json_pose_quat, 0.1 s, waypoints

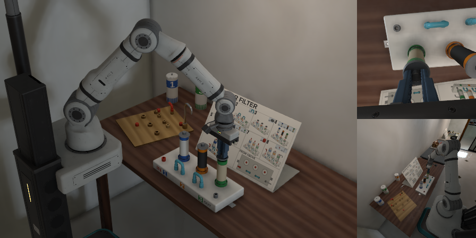R 405 -416 188, -1 0 -100, 0 100 0, 14. Base. Camera -796 -1515 1375, 56 63 -54, 75 -67 0
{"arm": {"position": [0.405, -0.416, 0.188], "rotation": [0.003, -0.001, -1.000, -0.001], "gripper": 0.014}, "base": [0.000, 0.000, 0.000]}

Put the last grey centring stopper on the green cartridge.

{"arm": {"position": [0.405, -0.417, 0.179], "rotation": [0.002, -0.002, -1.000, 0.003], "gripper": 0.000}}
